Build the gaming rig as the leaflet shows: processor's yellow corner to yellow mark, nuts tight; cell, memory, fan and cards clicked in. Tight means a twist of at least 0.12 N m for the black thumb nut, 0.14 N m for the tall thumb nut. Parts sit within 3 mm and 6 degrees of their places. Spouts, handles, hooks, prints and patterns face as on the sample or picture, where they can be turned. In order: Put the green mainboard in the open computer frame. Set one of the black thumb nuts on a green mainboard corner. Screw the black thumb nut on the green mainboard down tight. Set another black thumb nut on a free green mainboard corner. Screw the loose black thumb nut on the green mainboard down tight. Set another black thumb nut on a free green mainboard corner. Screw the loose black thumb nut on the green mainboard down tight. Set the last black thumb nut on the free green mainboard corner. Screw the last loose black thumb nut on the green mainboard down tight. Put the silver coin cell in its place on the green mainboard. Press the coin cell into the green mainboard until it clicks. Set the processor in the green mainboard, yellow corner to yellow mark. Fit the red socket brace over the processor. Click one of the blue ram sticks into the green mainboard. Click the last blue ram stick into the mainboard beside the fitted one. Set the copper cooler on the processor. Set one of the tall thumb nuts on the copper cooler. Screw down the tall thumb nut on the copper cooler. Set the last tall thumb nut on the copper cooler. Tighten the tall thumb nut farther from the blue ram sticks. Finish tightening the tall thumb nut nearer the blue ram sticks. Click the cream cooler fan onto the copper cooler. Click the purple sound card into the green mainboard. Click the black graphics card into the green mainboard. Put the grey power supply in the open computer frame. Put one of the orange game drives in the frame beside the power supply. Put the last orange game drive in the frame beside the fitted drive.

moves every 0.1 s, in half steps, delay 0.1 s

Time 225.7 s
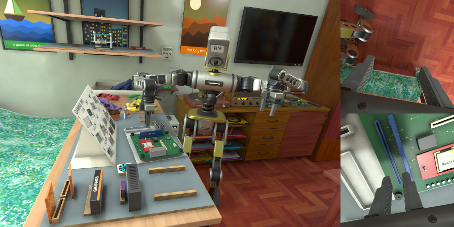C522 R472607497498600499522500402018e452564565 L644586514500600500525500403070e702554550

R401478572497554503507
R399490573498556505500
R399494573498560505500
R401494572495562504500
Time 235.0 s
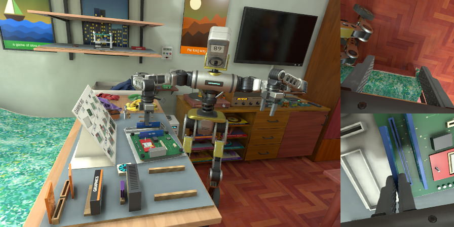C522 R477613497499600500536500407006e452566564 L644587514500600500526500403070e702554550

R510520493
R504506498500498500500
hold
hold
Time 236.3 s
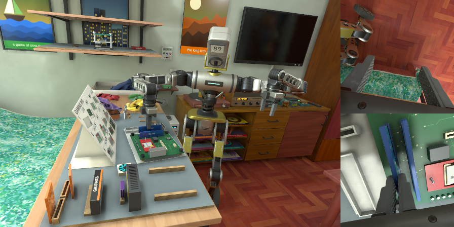C522 R478616497500600500539500408006e453567564 L644586514500600500525500403070e702554550

R500506500
R500508500
R500510500
R500510500
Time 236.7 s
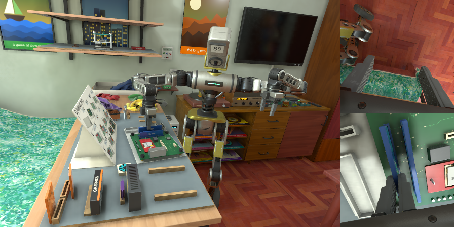C522 R478617497501600501539500408006e453568564 L644586514500600500525500403070e702554550

R500510500
R500510500
R500510500
R501510502
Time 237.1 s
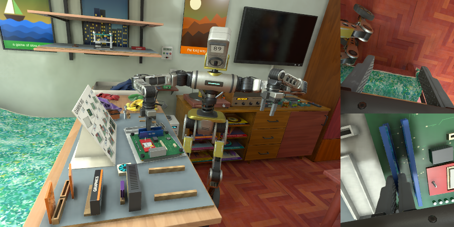C522 R478619496501600500539500408006e453568564 L644586514500600500526500403070e702554550

R501508502
hold
hold
R498512501
R499518503
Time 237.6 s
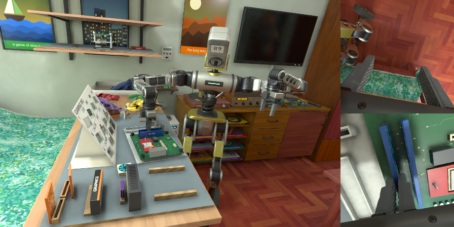C522 R479620496501600500539500408006e453569564 L644586514500600500525500403070e702554550

R499526503
R499532503
R499540503
R499544503
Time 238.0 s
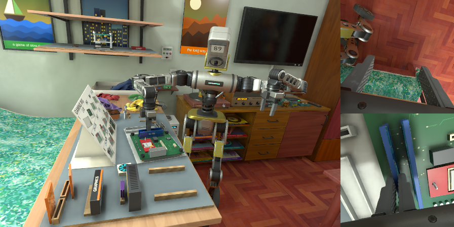C522 R479620496501600499539499408006e453569564 L644586514500600499525499403070e702554550

R499544503
R499542503
R499532503
R499520503
R499510503
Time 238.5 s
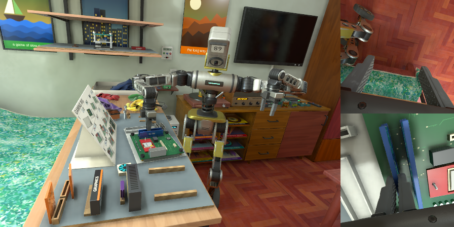C522 R479620496501600500539499408006e453569564 L644587514500600499526499403070e702554550

R499502503502500499500
hold
hold
hold
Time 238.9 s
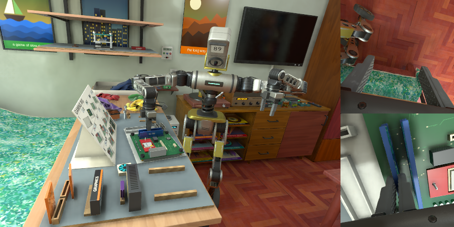C522 R479620496501600500539500408006e453569564 L644586514500600500526500403070e702554550

hold
R498502501502500499512
hold
R500500500
hold
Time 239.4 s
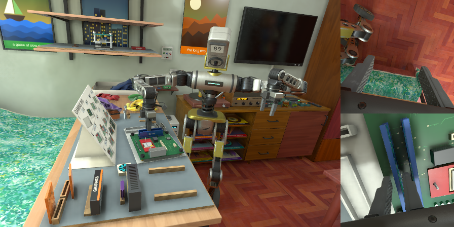C522 R478621497501600500539500408018e453569564 L643586514500600500525500403070e702554550

R499484503500498500500
R494458507500494500500
R474448525500482500500
R445458552500466500500
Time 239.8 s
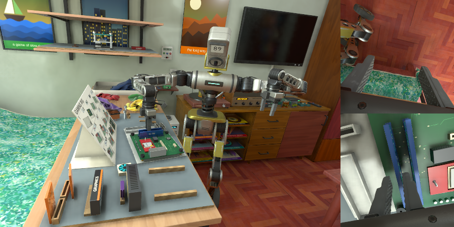C522 R477615498501600500542500409018e452567566 L644586514500600500525500403070e702554550

R422476574500450500540
R414490581499440498540
R414498581500434500540
R416498581500432500524
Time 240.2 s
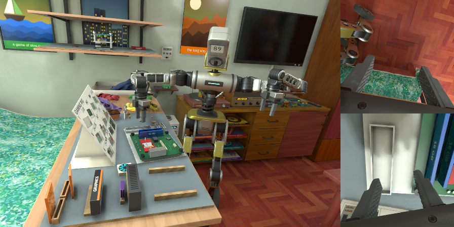C522 R461610513501600500573499431072e448563586 L644586514500600500525500403070e702554550

R418498580500428500500
R417498578498426501500
R419498577498428501500
R418498580500428500500
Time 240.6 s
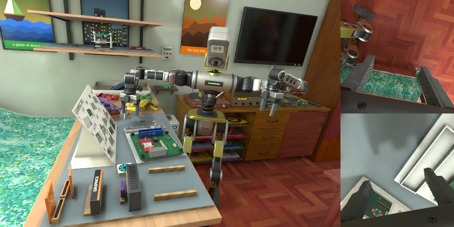C522 R443610530501600500597499477082e449559604 L644586514500600500526500403070e702554550

R416498581501430502500e513490558
R416498581501432502500e515494551
R419500577500438500500e514498544
R423504573500448500500
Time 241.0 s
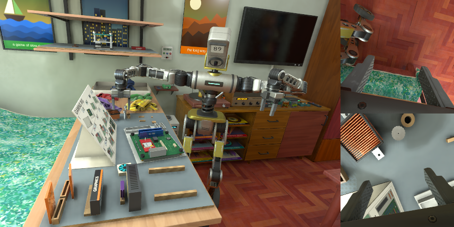C522 R425609548500600500596500527082e452557616 L644586514500600500526500403070e702554550

R439516559500460500500
R460530538501474502500
R480528518501486502500
R493514508
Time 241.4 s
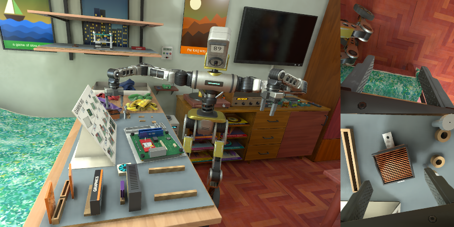C522 R414613558500600500586500550082e453557619 L644586514500600500525500403070e702554550

hold
hold
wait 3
R501502497
hold
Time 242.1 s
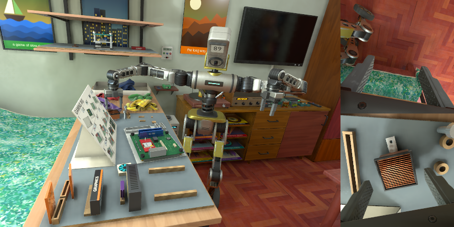C522 R413614559500600500586500551082e453557619 L644586514500600500526500403070e702554550

R502502499
hold
hold
R498526501
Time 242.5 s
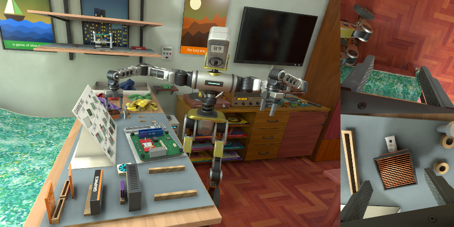C522 R414615559500600500586500551082e453557619 L644586514500600500526500403070e702554550

R498550501
R500554500
R500544500
R500524500
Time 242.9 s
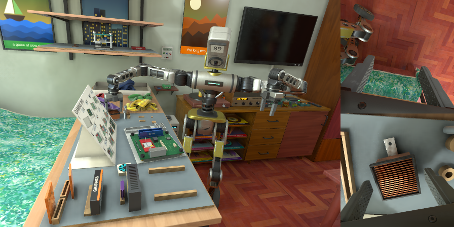C522 R414624559500600500586500551082e453557618 L644586514500600500525500403070e702554550

R500508500
hold
R500500500500500500460
R500500500500500500460
